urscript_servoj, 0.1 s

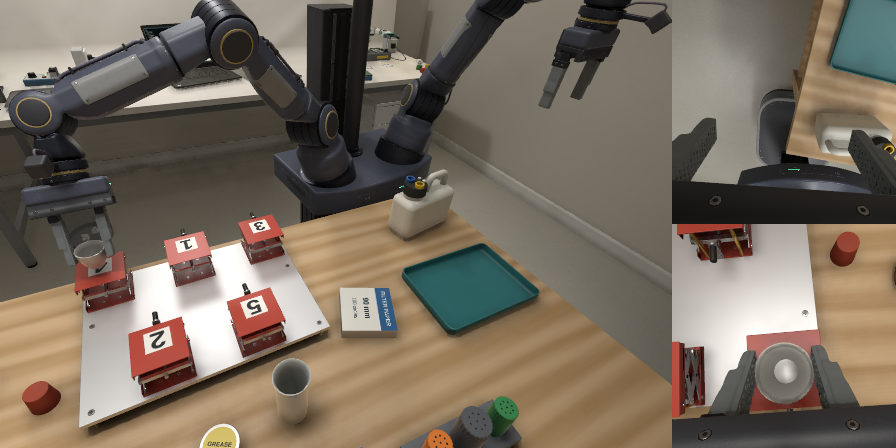R joints 59 28 -37 66 48 71 -96, 240 -740 129, 49 -6 -87, -12 -99 0, 44. L joints -27 29 -1 54 -18 105 22, 488 116 349, 0 0 -100, 0 -100 0, 110. Torso joints 439. Base. Camera 811 -661 556, -63 47 -62, 56 83 6
servoj([1.0325, 0.4813, -0.6373, 1.1561, 0.8464, 1.2427, -1.6766]) # right
rq_move(153) # right
servoj([-0.4640, 0.5107, -0.0142, 0.9458, -0.3176, 1.8298, 0.3918]) # left
rq_move(0) # left
set_torso([0.439])
set_base([0.000, 0.000, 0.0000])

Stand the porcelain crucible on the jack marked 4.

servoj([1.0396, 0.4895, -0.6325, 1.1632, 0.8532, 1.2329, -1.6892]) # right
rq_move(162) # right
set_base([0.000, 0.000, 0.0003])
